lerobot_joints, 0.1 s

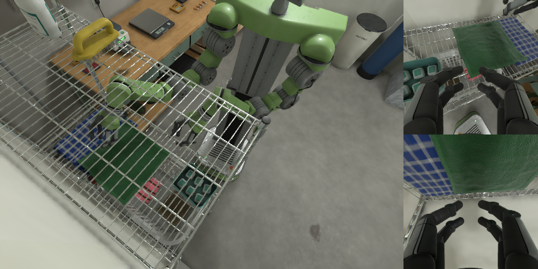R joints 25 28 50 55 146 114 45, 688 -460 1267, 60 -20 -77, 29 96 -3, 28, tips 18 -22 147, 18 22 147, -18 22 147, -18 -22 147. L joints -39 5 68 66 141 116 -121, 539 -178 1269, 54 -44 -72, -56 -83 9, 28, tips 18 22 147, 18 -22 146, -18 -22 146, -18 22 146. Torso joints 845. Camera 899 29 2078, -46 -14 -88, -41 91 7
{"right_j1.pos": 24.8, "right_j2.pos": 28.0, "right_j3.pos": 49.8, "right_j4.pos": 55.1, "right_j5.pos": 146.2, "right_j6.pos": 114.3, "right_j7.pos": 45.4, "right_grip.pos": 22, "right_thumb_x.pos": 18.4, "right_thumb_y.pos": -21.9, "right_thumb_z.pos": 146.6, "right_index_x.pos": 18.4, "right_index_y.pos": 21.8, "right_index_z.pos": 146.8, "right_middle_x.pos": -18.4, "right_middle_y.pos": 21.8, "right_middle_z.pos": 146.8, "right_ring_x.pos": -18.4, "right_ring_y.pos": -21.8, "right_ring_z.pos": 146.8, "left_j1.pos": -39.5, "left_j2.pos": 4.8, "left_j3.pos": 67.5, "left_j4.pos": 66.2, "left_j5.pos": 141.1, "left_j6.pos": 115.9, "left_j7.pos": -121.4, "left_grip.pos": 22, "left_thumb_x.pos": 18.4, "left_thumb_y.pos": 21.9, "left_thumb_z.pos": 146.7, "left_index_x.pos": 18.4, "left_index_y.pos": -21.7, "left_index_z.pos": 146.1, "left_middle_x.pos": -18.4, "left_middle_y.pos": -21.7, "left_middle_z.pos": 146.1, "left_ring_x.pos": -18.4, "left_ring_y.pos": 21.7, "left_ring_z.pos": 146.1, "t1.pos": 844.7}

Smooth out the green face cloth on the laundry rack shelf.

{"right_j1.pos": 27.2, "right_j2.pos": 36.3, "right_j3.pos": 43.0, "right_j4.pos": 49.3, "right_j5.pos": 150.8, "right_j6.pos": 108.7, "right_j7.pos": 47.0, "right_grip.pos": 22, "right_thumb_x.pos": 18.4, "right_thumb_y.pos": -21.7, "right_thumb_z.pos": 146.3, "right_index_x.pos": 18.4, "right_index_y.pos": 22.4, "right_index_z.pos": 146.6, "right_middle_x.pos": -18.4, "right_middle_y.pos": 22.4, "right_middle_z.pos": 146.6, "right_ring_x.pos": -18.4, "right_ring_y.pos": -22.4, "right_ring_z.pos": 146.6, "left_j1.pos": -43.1, "left_j2.pos": 15.5, "left_j3.pos": 60.2, "left_j4.pos": 58.2, "left_j5.pos": 141.0, "left_j6.pos": 108.5, "left_j7.pos": -117.7, "left_grip.pos": 22, "left_thumb_x.pos": 18.4, "left_thumb_y.pos": 22.0, "left_thumb_z.pos": 146.0, "left_index_x.pos": 18.4, "left_index_y.pos": -22.1, "left_index_z.pos": 146.2, "left_middle_x.pos": -18.4, "left_middle_y.pos": -22.1, "left_middle_z.pos": 146.2, "left_ring_x.pos": -18.4, "left_ring_y.pos": 22.0, "left_ring_z.pos": 146.2, "t1.pos": 844.7}
